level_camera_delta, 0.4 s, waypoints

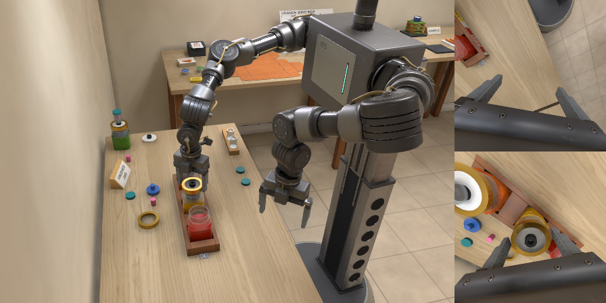R -107 843 1023, 0 100 -1, 91 0 -42, 83. L 162 739 770, 0 100 0, 89 0 -46, 110. Base. Camera 1832, 1 57 82, 100 -1 0

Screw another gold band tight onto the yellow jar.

R500500501500393501500 L500500500500500500500 B501500500
